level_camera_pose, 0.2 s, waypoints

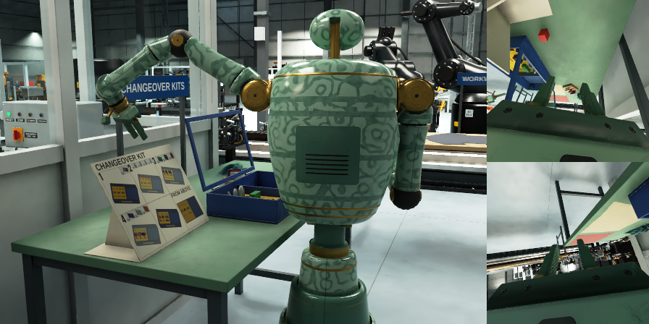R 508 358 1937, -2 64 77, -100 -2 -1, 36. L -377 216 1786, 39 83 40, -71 -1 71, 50. Base. Camera 504, 0 17 98, 100 1 0
R627590734498564577400498499036 L406554696539583540429499571050 B500500500

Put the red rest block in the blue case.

L409560700547581536440499580050
